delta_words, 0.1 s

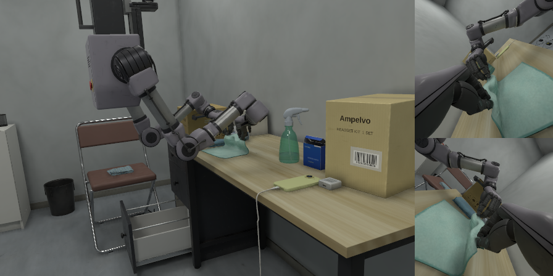R 140 279 1410, 2 87 48, -37 -44 81, 0, tips 15 38 125, 21 51 126, 5 51 126, -11 47 122, -28 48 110. L 80 280 1517, 42 88 -24, -49 44 75, 0, tips 14 -38 125, 21 -50 125, 5 -50 125, -11 -47 121, -28 -48 109. Base. Camera 1108, -1 19 98, 100 6 0

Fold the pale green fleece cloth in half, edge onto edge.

R left 34 down 12 near 19 tipaway 6 cw 3 tipright 5t502516494i499489496m500496498r499501500l500501500 L left 33 down 12 near 19 tipaway 1 ccw 4 tipright 8t502482494i499508496m500503498r500500500l500499500 B500500500
